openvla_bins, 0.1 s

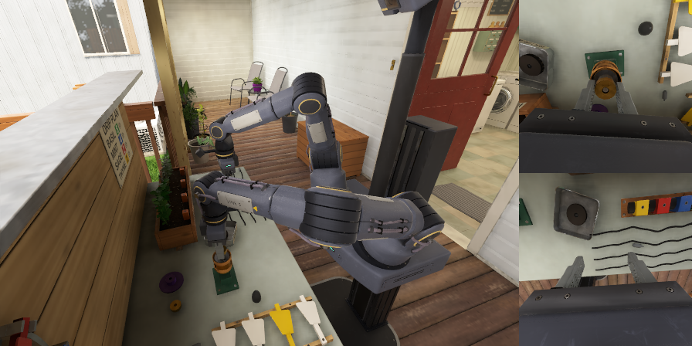R -122 41 934, 3 86 50, -30 -47 83, 71. L -116 229 718, 3 87 50, 13 49 -86, 33. Base. Camera 690, -3 -87 -50

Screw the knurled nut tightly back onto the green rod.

128 128 128 128 128 128 164 128 128 128 128 128 128 109 128 128 128
